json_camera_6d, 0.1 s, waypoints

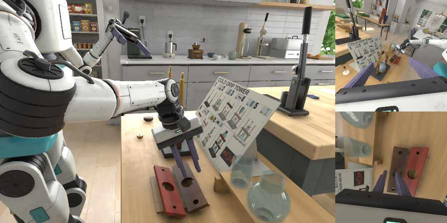R 69 175 621, 31 87 39, -93 36 -7, 32. L -143 -291 946, 50 63 -59, -66 -16 -73, 128. Base. Camera 448, 3 -94 -35
{"right": {"position": [0.069, 0.175, 0.621], "rotation": [0.205, 0.336, -0.919, -0.928, 0.364, -0.074], "gripper": 0.032}, "left": {"position": [-0.143, -0.291, 0.946], "rotation": [0.557, -0.759, -0.337, -0.660, -0.158, -0.735], "gripper": 0.128}, "base": [0.000, 0.000, 0.000]}

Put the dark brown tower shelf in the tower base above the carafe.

{"right": {"position": [0.077, 0.195, 0.631], "rotation": [0.208, 0.334, -0.919, -0.928, 0.365, -0.077], "gripper": 0.032}, "left": {"position": [-0.143, -0.291, 0.946], "rotation": [0.558, -0.758, -0.337, -0.660, -0.158, -0.735], "gripper": 0.128}, "base": [0.000, 0.000, 0.000]}
